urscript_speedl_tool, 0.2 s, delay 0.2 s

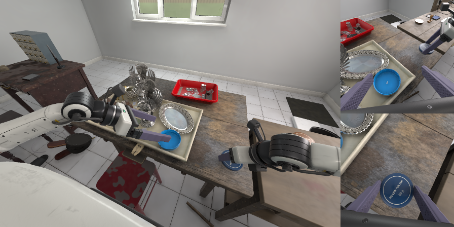R 261 480 227, 0 93 37, 100 0 -1, 86. L -44 361 296, 73 64 26, 47 -18 -86, 128. Camera 545, 0 69 72, 100 0 0

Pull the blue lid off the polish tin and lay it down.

speedl(in_tool([0.180, -0.061, -0.091, 0.00, 0.00, 0.00]), a=5) # right
rq_move(103) # right
speedl(in_tool([0.077, 0.065, 0.165, -0.18, 0.55, 0.30]), a=5) # left
rq_move(40) # left
